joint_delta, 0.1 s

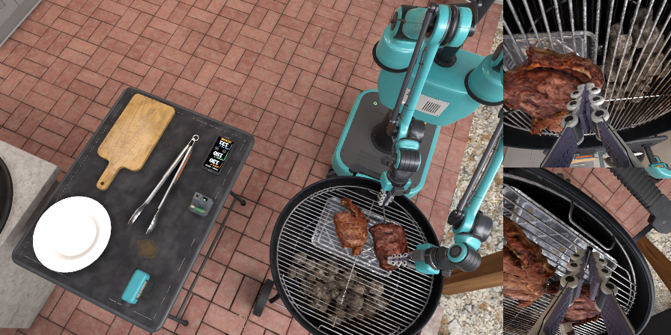R joints -15 45 150 2 80 -11, 571 -22 736, 16 8 -98, -44 90 0, 7. L joints 1 70 122 28 85 -81, 765 69 739, 9 -46 -88, 98 19 0, 0. Torso joints 73. Camera 1162 -276 2059, -36 -16 -92, -41 91 0

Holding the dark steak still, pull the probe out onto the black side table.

R504480513500506496493 L498507505498499503500
